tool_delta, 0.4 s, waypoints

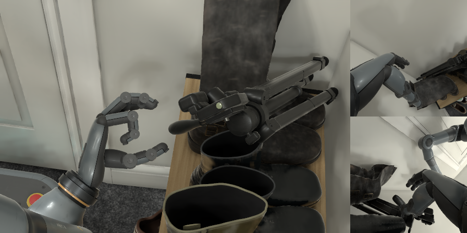R -14 726 527, 95 -4 31, -27 -57 77, 55, tips 17 11 124, 27 82 125, 6 83 125, -13 40 67. L 106 429 751, 0 100 0, -99 0 14, 96, tips 17 13 122, 29 -106 124, 6 -107 125, -18 -107 121. Camera 944, 2 80 60, 100 -3 0

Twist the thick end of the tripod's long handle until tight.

R479537456500500500501t500500500i500500500m500500499r500501500 L500500500
